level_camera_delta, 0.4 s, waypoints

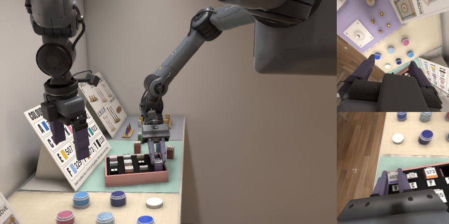R -40 456 1178, 11 76 -65, -98 0 -17, 27. L -226 269 792, 1 98 20, -69 -14 72, 94. Base. Camera 533, 0 24 97, 100 1 0

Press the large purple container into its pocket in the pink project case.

R500517500500500500492 L500500500 B500500500
